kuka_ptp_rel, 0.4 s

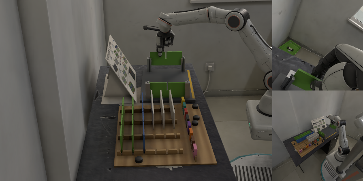R joints 24 34 69 -60 70 61, 690 -413 139, 7 -7 -100, 4 -100 7, 0, tips 22 55 176, 34 75 178, 9 77 178, -14 61 80, -31 59 72. Torso joints 336. Base. Camera 462 1778 941, 16 -89 -43, -99 -16 -3

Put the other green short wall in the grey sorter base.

PTP_REL {A1 -0.01, A2 0.64, A3 2.22, A4 -0.31, A5 -2.61, A6 3.08}
GRIP(0.5)
